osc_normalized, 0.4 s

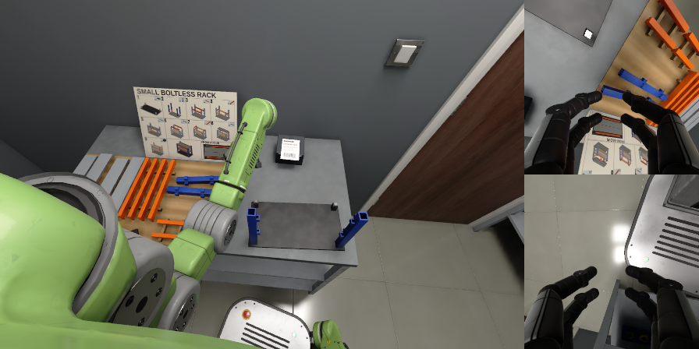R 158 -220 517, -1 -21 -98, -31 93 -19, 40, tips 18 -28 147, 18 28 147, -18 28 147, -18 -28 147. L 529 269 988, -5 31 -95, -69 67 26, 28, tips 18 22 147, 18 -21 147, -18 -22 147, -18 22 147. Base. Head 20 55. Camera 100 25 1625, 54 20 -82, 34 -94 0

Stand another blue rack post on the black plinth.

[0.000, 0.000, 0.000, 0.000, 0.000, 0.000, 0.37, 0.000, 0.000, 0.000, 0.000, 0.000, 0.000, 0.000, 0.000, 0.000, 0.000, 0.000, 0.000, -0.083, 0.658, -0.187, 0.234, -0.129, 0.796, 0.55, 0.000, 0.000, 0.000, 0.000, 0.000, 0.000, 0.000, 0.000, 0.000, 0.000, 0.000, 0.000, 0.000, 0.000, 0.000, 0.000, 0.000]
